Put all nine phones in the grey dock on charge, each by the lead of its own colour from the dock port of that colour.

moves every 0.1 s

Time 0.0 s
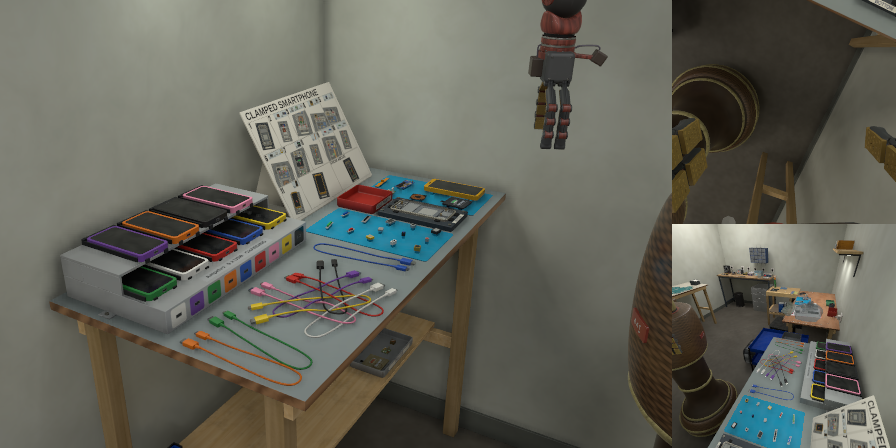C523 R608595578500600500509500600132e637449512

R501498499
B502500498
B507500492
B514501483
B522501475
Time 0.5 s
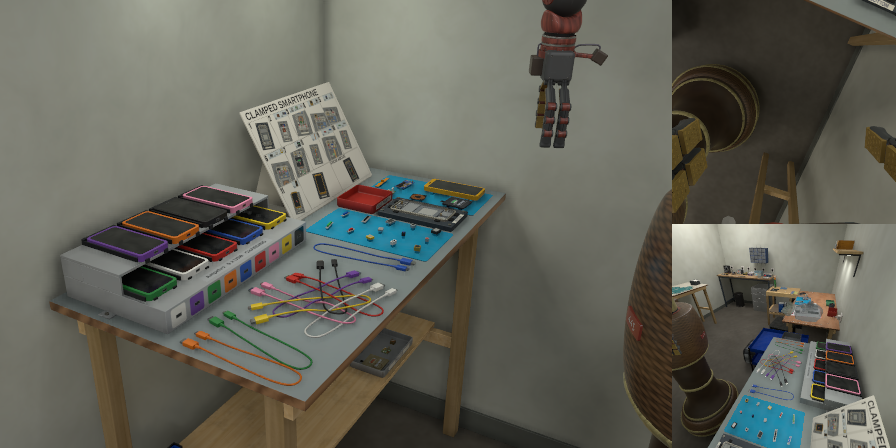C523 R609595580500600500512500599132e635449512

B529501467
B534500461
B539500455
B542500452
B545500449
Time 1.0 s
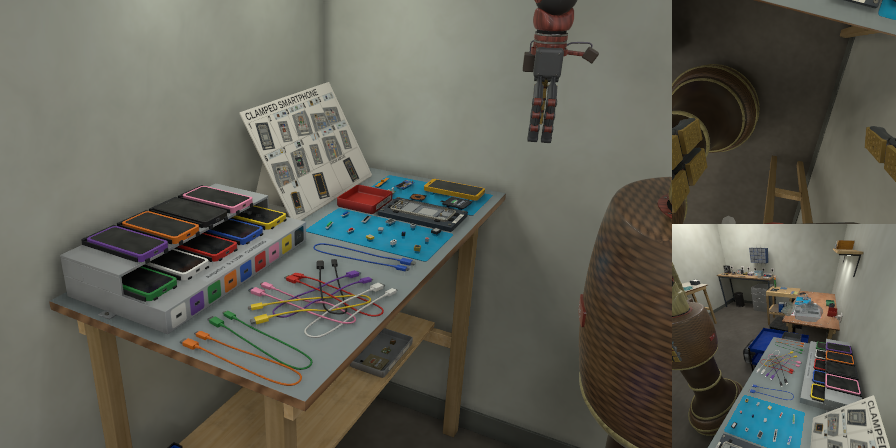C523 R608595589500600500526500596132e625449518

B545500448
B545501448
B543501451
B540500454
B535500459
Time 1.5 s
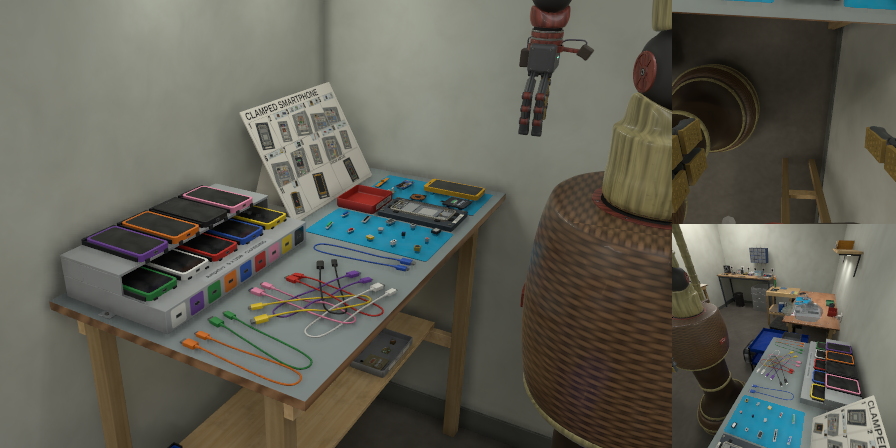C523 R610595600500600500543500590132e615449527

B529501466
B523501474
B516500481
B509500490
hold
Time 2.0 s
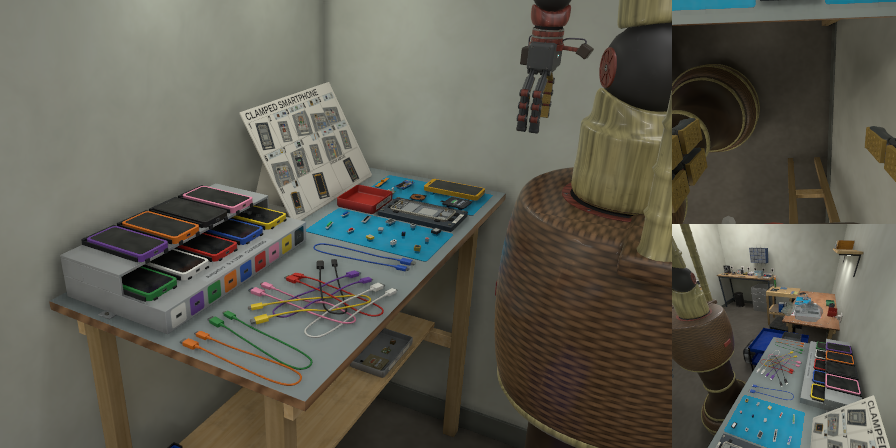C523 R611595604500600500549500587132e610449532

hold
R498499497500500500460
R487501492500500500460
R473503486500501500460
R458505478500502500500
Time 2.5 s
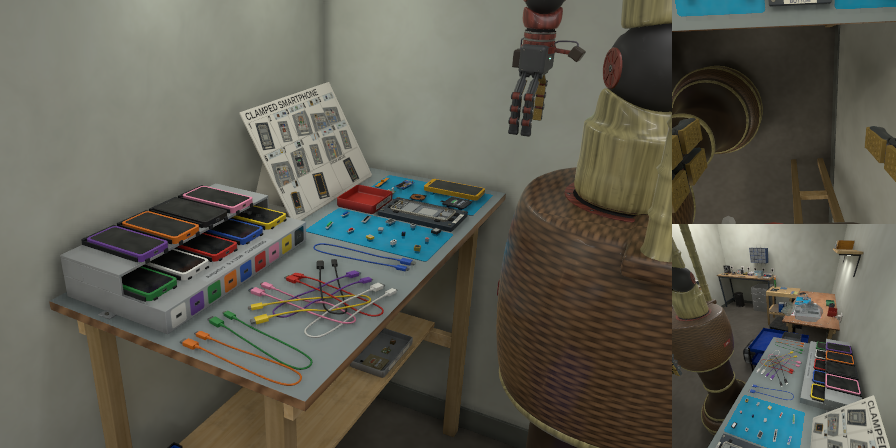C523 R604596601501600500550500587132e607449531

R449507472500502500500
R444508468500502501460
R443509467500502501460
R442509467500502501460
R441509467500502501460
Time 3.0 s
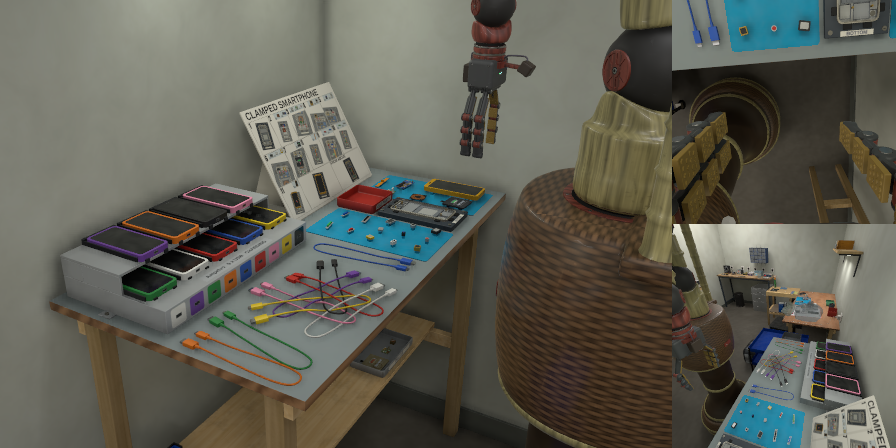C523 R575601585502600500553499585093e595448526

R441509467500502501460
R441509467499502502460
R440509467499502502460
R440509467500503502460
R440508467500503501460
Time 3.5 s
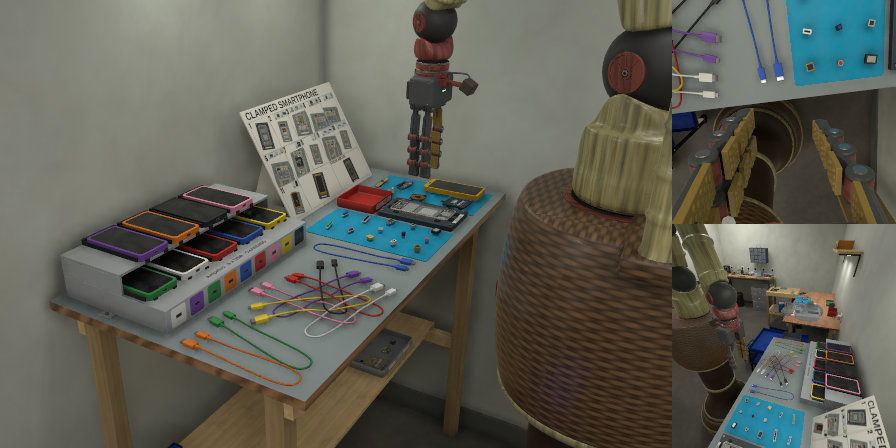C523 R545607569501600501557499582048e580450521

R441508467
R440509467499502501500
R441510467499503502500
R440509468
R441509468500502502500
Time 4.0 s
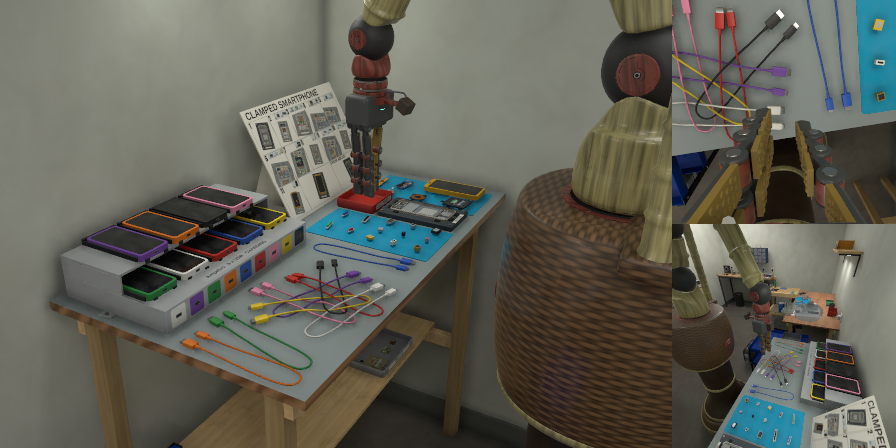C523 R515612553501600500560499580021e562455516

R441509468500502501500
R441510467499503501500
R441510467499503501500
R442512467499504501500
R444516467
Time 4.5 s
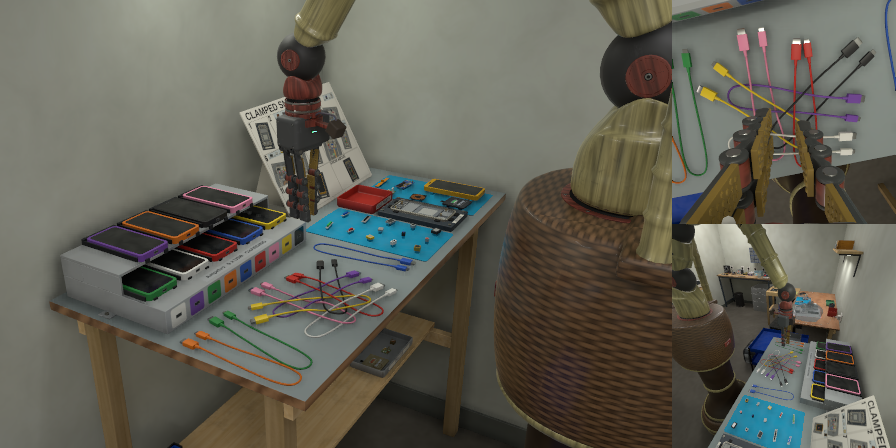C523 R485618537502600501564499576021e544464509

R446520466
R450525465
R452528464500500502500
R458531465
R463531467
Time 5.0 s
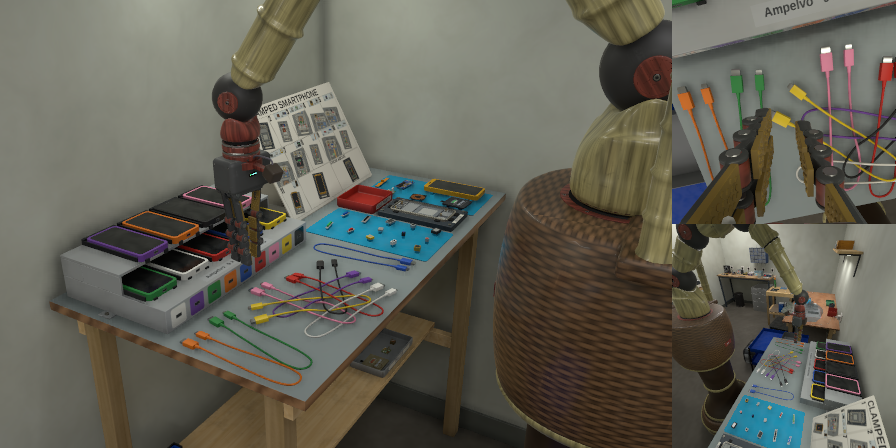C523 R460632519501600501565498576021e526479500

R470528472
R475523477
R482517483
R487512488
R493505494
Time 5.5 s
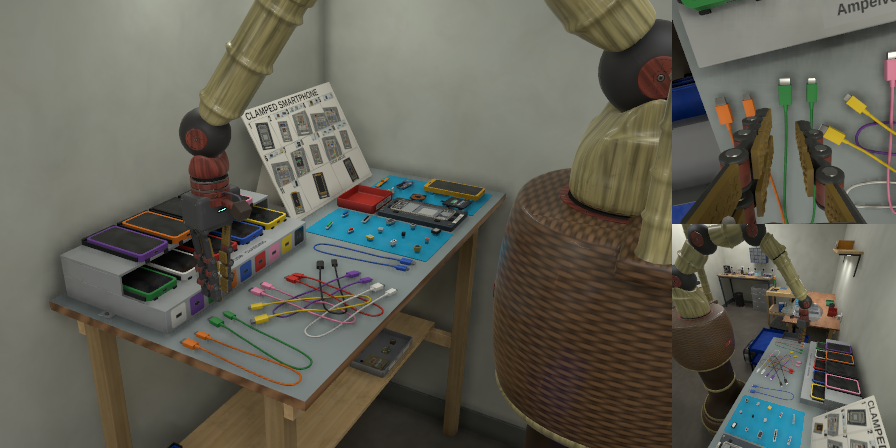C523 R449643508501600501565499576021e516492495

R498501498
hold
R502498501
hold
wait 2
R502497501
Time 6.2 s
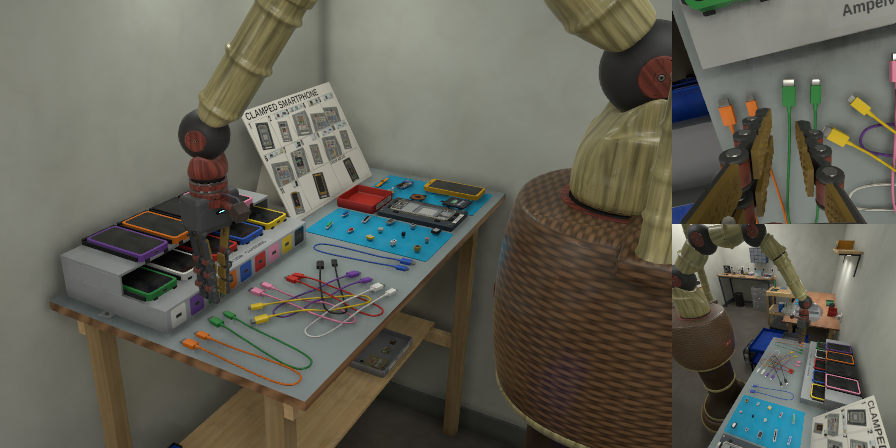C523 R449643508500600500565499576021e516492494

R502496502
hold
hold
hold
R501506500
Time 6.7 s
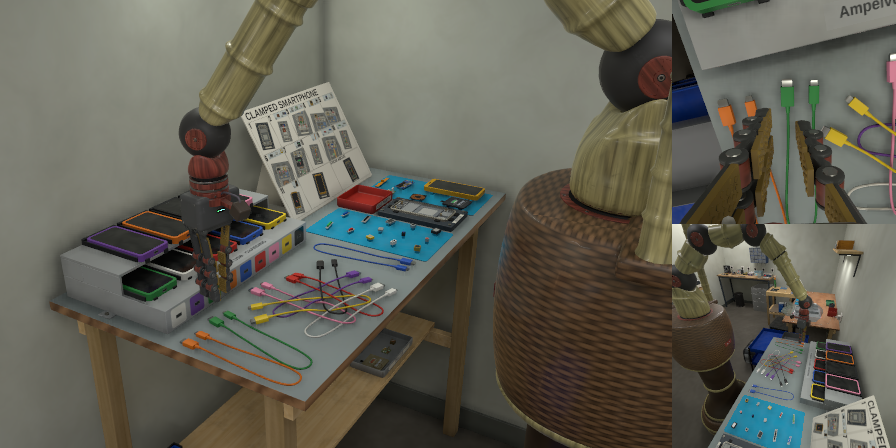C523 R449642509500600500565500576021e516492495

R501513501
R502519502
R501518503
R503519502500500500500
R502518502
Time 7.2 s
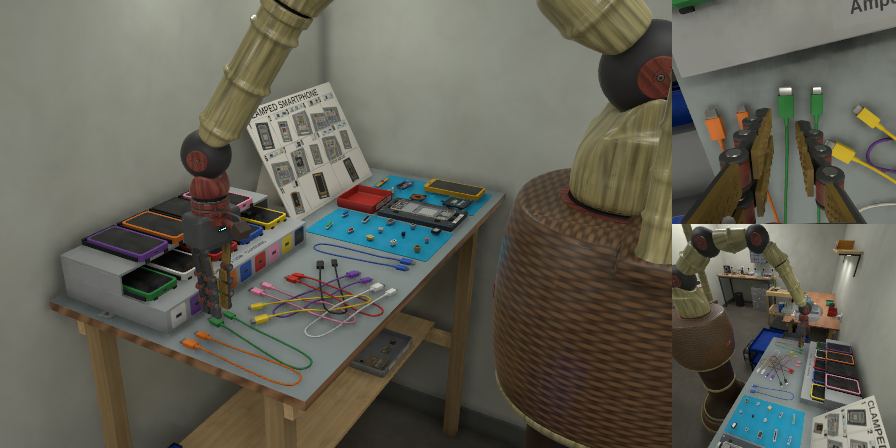C523 R449652510501600500565499576021e513499496

R502515501
R501512501
R501509501
R502508501
R501505500
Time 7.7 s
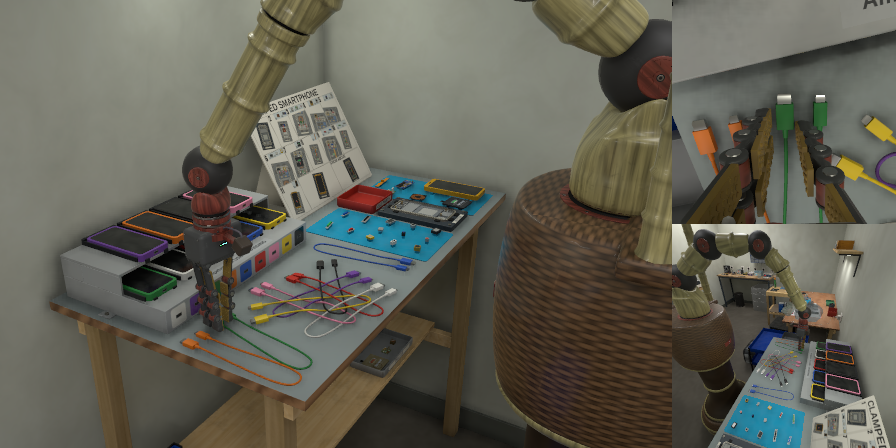C523 R449659510501600500565499576021e511504496

R502505500500500500479
hold
R502501500
hold
hold
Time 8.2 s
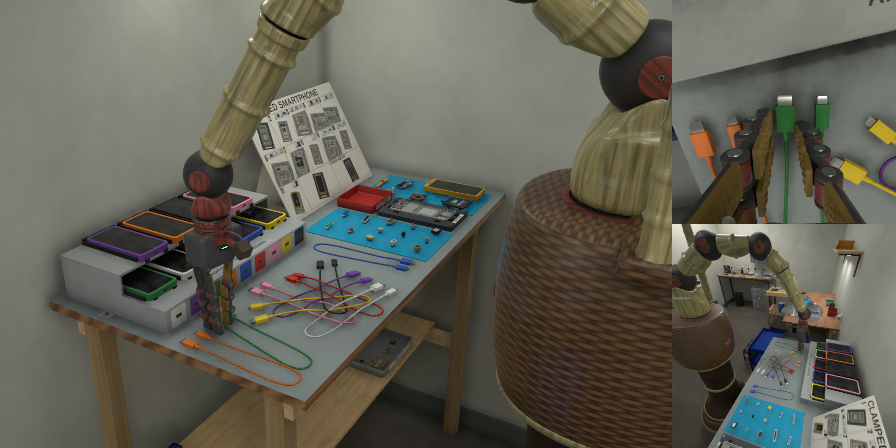C523 R449660510500600500565499576018e510506496

hold
hold
hold
hold
R502487502
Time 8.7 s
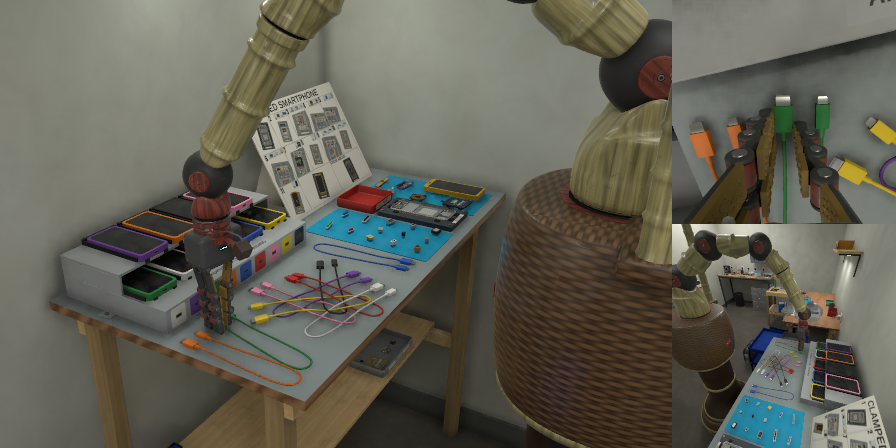C523 R449660510501600500565499576015e510506496

R503476506500499500500
R505471520500493500500
R509478533500488500500
R510490538499486500500
R507500534500488500500
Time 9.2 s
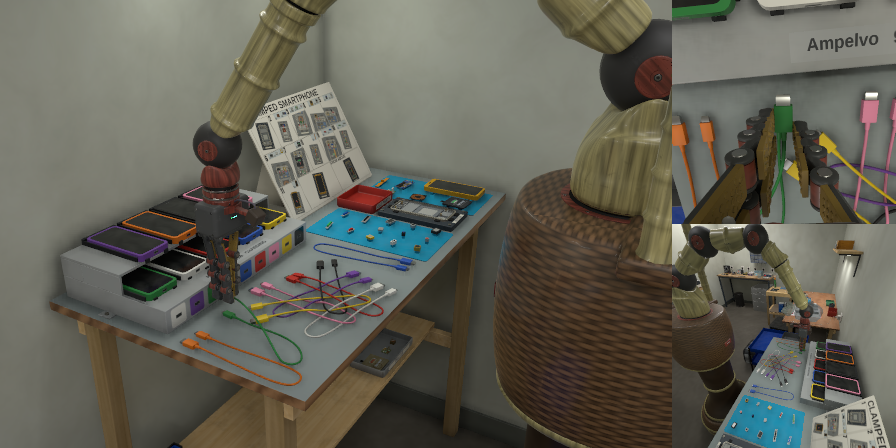C523 R452651522500600500552500585015e515499503

R503508521500492499500
R499510509
R499506501
hold
hold
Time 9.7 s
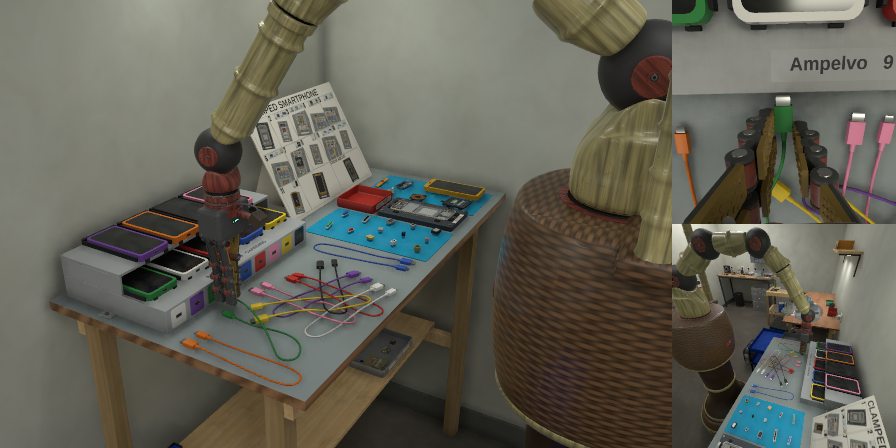C523 R452655526501600500548499588015e514503506

R502497501
hold
hold
R499499501
R498499502
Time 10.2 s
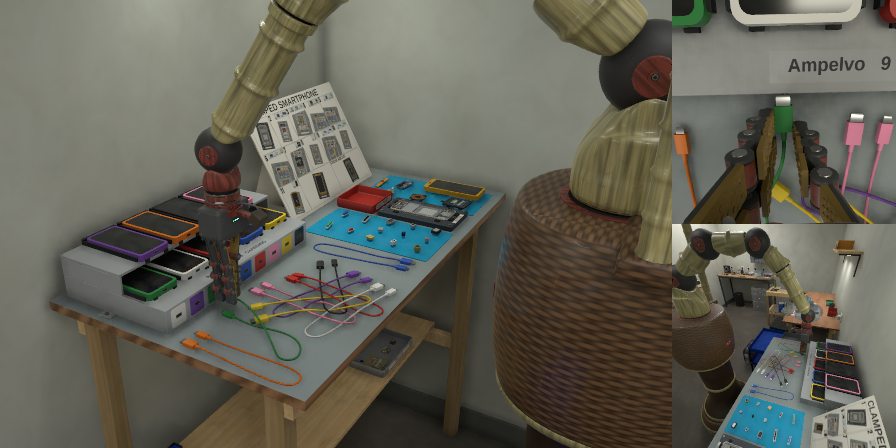C523 R451655527501600500548499588015e514503506

R497499503
R497498504
R496497504501500501500
R494496505501500502500
R490495506
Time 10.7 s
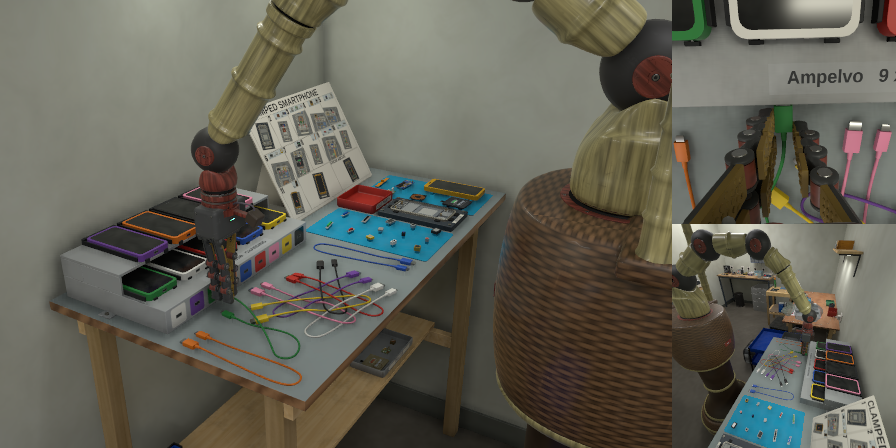C523 R450655528501600500548499588015e513504507

R487494508501500503500
R485493509
R485493509502500504500
hold
R489493507
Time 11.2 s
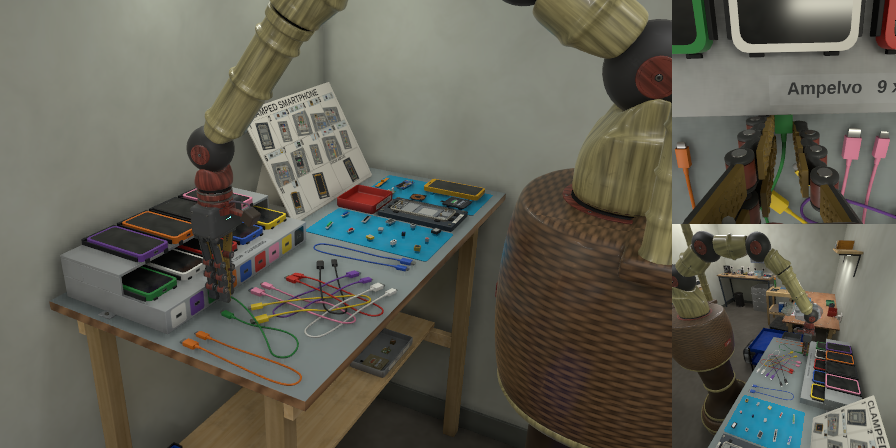C523 R448655529502600500548499588015e512507507

hold
hold
R496495503501500503500
R501496499501500502510
R503497498500500501507
hold
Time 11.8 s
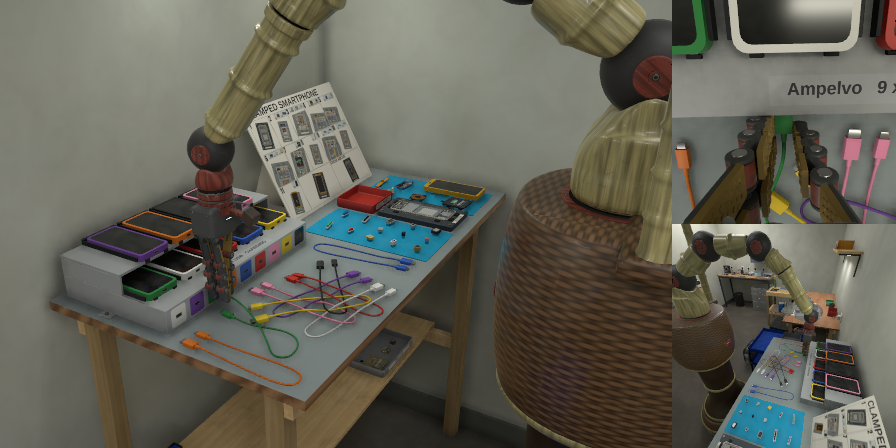C523 R448655529502600500548499588015e512506507

hold
hold
hold
R502497500
R502492501
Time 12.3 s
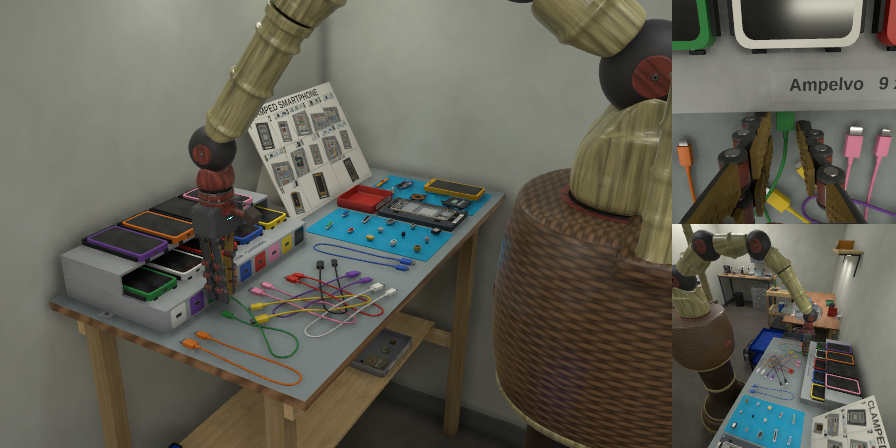C523 R449655528501600500548499588022e513505507

R503487499500501500496
R505484488500504500500
R509487476500507500500
R510496469500508500500
R510508471500508500500
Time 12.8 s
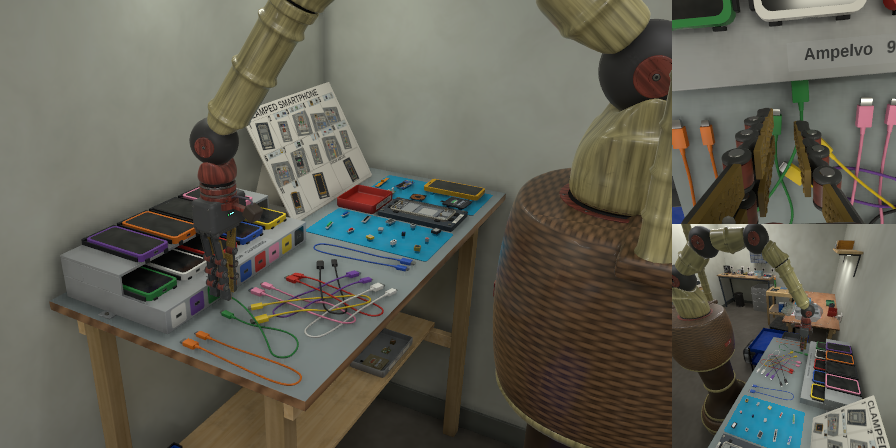C523 R451650521501600500554499584018e515498502

R507518481500505500500
R504520494
R504513503
R506503507
hold
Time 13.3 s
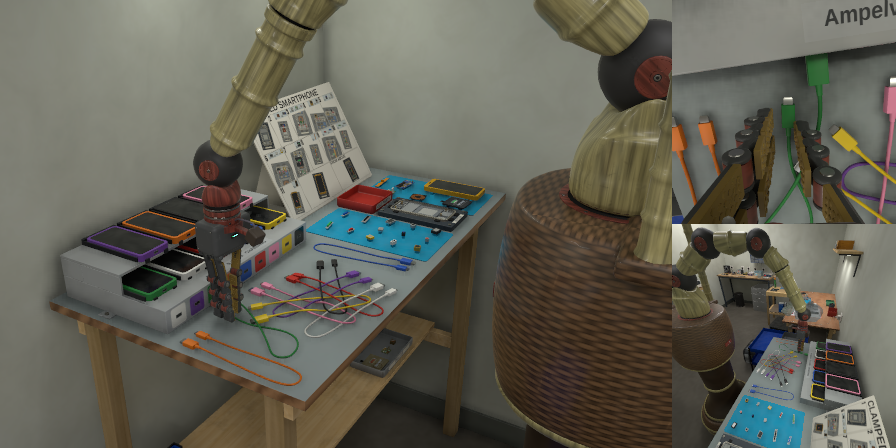C523 R453658517501600500558499581018e513503501

hold
hold
hold
hold
hold
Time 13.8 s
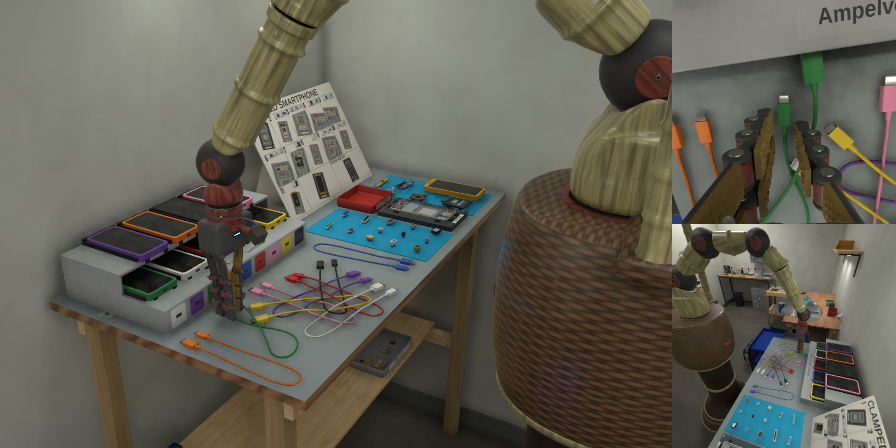C523 R454657517501600500558499581018e513502501

R501501501500501500500
R501504500
R501506500
R501505500500500500482
R501503501
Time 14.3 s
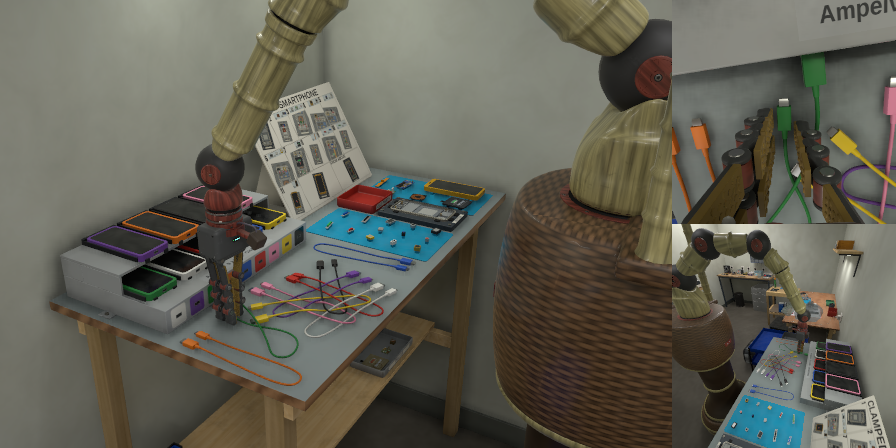C523 R453660517501600500559499581018e512505501

hold
hold
hold
hold
hold
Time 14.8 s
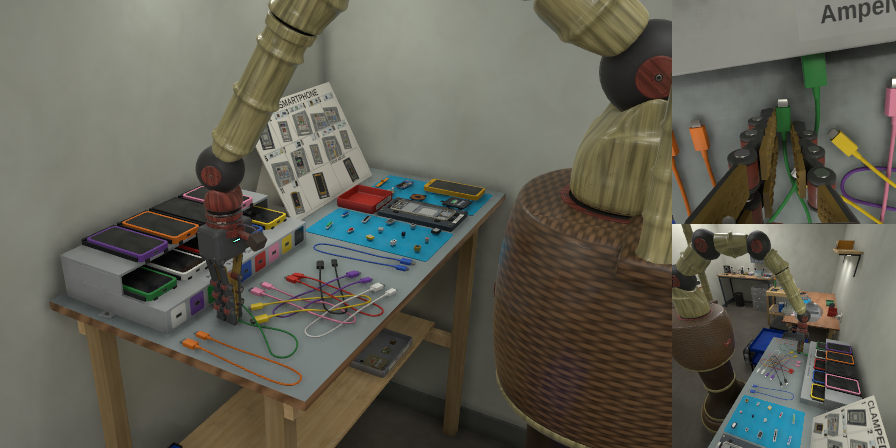C523 R453660517501600500559499581012e512505501

hold
R501489500
R498477498
R487466494500497501500
R477464489500494500500
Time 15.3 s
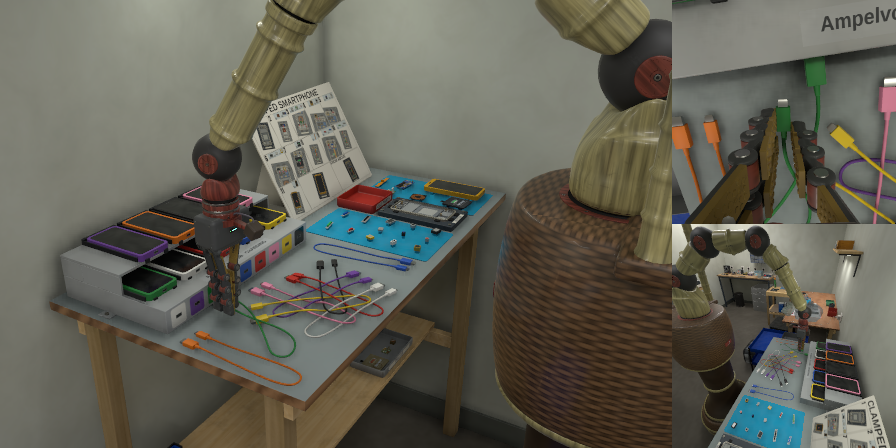C523 R451653516500600500558499582012e514500500

R466469486500492500500
R462479487500492499500
R465492496499494500500
R472501505
R482505510
